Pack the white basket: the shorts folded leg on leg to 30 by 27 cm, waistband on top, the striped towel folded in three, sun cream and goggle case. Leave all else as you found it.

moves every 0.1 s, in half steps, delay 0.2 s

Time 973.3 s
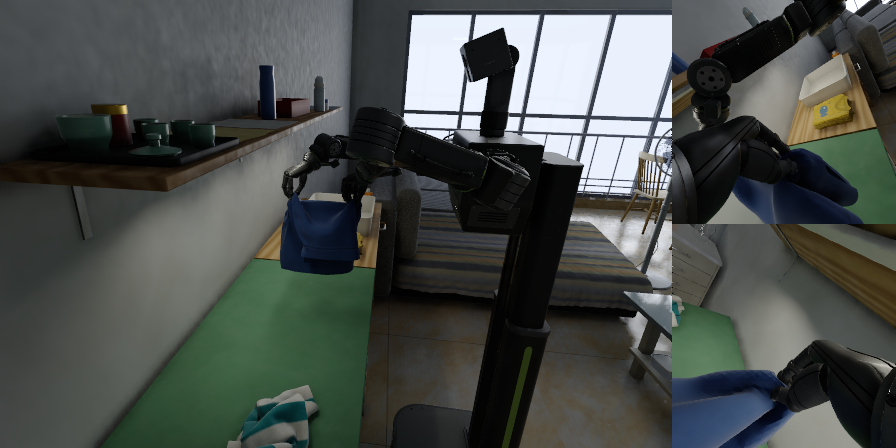C521 R468587535480597487419476447000t513530604i518544606m502542605r489538602l476539592e551562603 L518587527491598519543521412000t515466604i517453606m501455604r489460602l477459592e521526427

B501436501
B502434500
B501432500
B501430500
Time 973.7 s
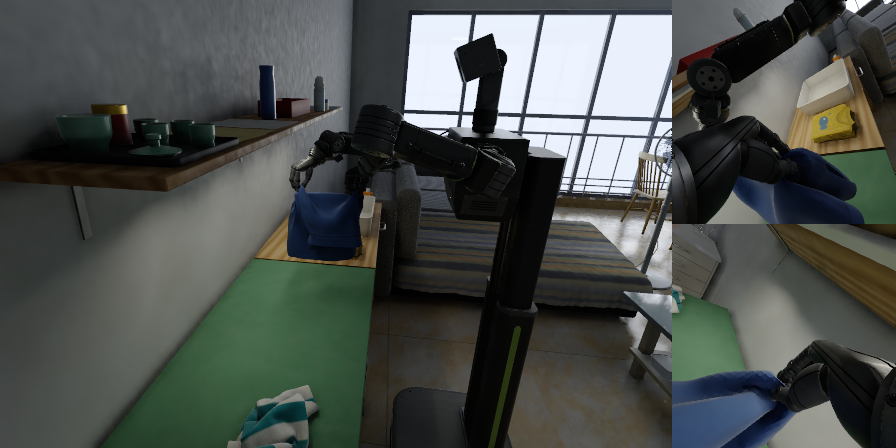C521 R471587556480597487419476447000t513530604i518544606m502542605r489538602l476539592e554562627 L520587547491598519544521412000t515466604i517453606m501455604r489460602l477459592e524526451

L504498499 B501428500
B502428500
B502427500
B501427500
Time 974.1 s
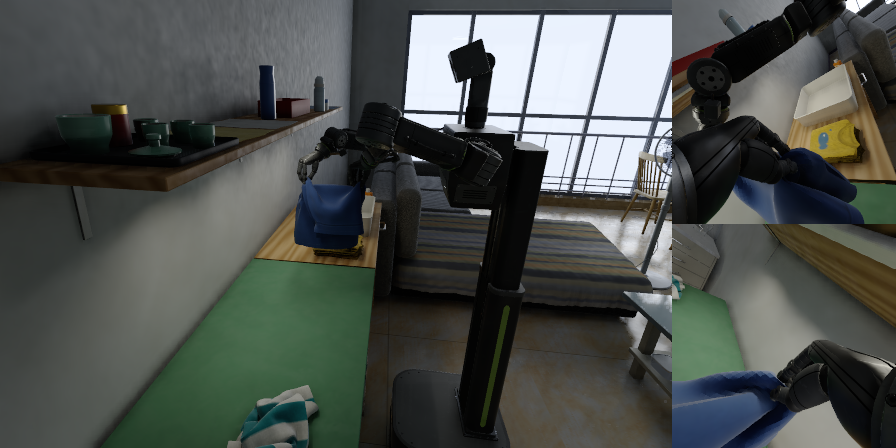C521 R475587588480597487419476447000t513530604i518544606m502542605r489538602l476539592e558562656 L525587579491598519544521412000t515466604i517453606m501455604r489460602l477459592e528526479

B501426500
B501427500
B502427500
B501428500
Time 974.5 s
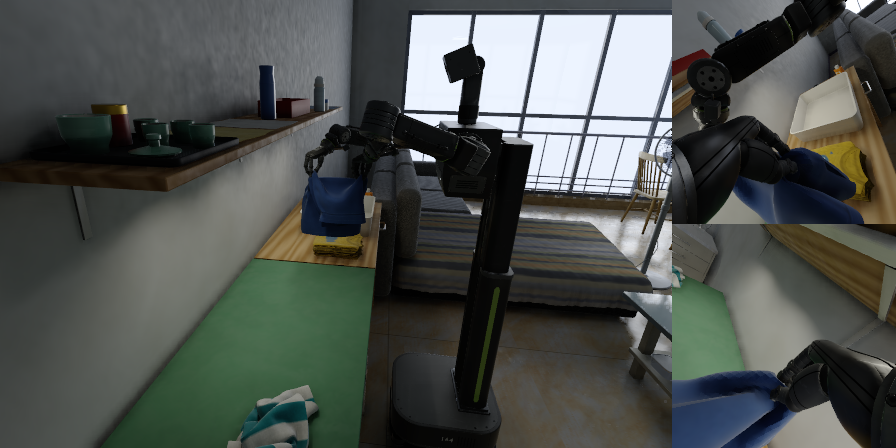C521 R479587618480597486419476447000t513530604i518544606m502542605r489538602l476539592e561562685 L529587609491598519544521412000t515466604i517453606m501455604r489460602l477459592e532526509

B501430500
B501432500
B502433500
B502435501
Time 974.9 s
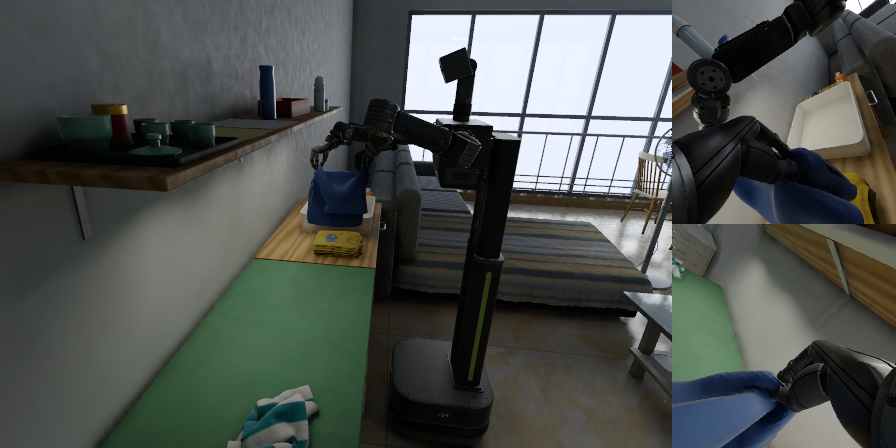C521 R483587647480597486419476447000t513530604i518544606m502542605r489538602l476539592e565562715 L533587638491598519544521412000t515466604i517453606m501455604r489460602l477459592e536526538

B501438501
B501441500
B501444500
B501447500
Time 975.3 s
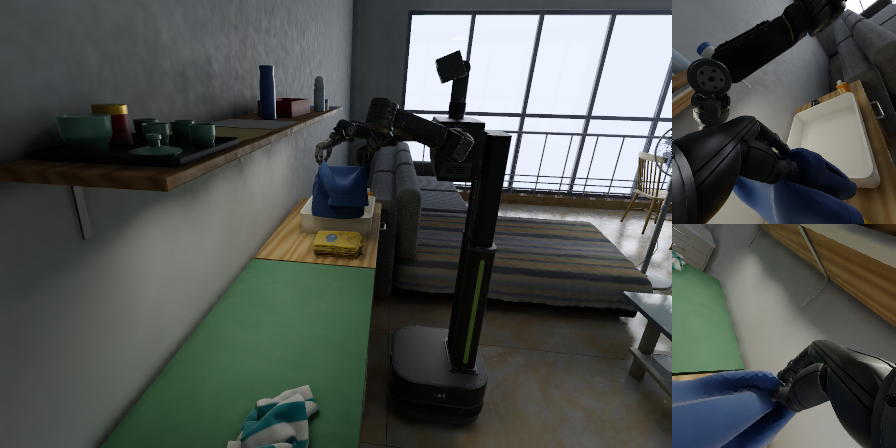C521 R486587673480597486419476446000t513530604i518544606m502542605r489538602l476539592e568562741 L536587665491598519544521412000t515466604i517453606m501455604r489460602l477459592e539526564

B501451500
B501455500
B501459500
B500463500
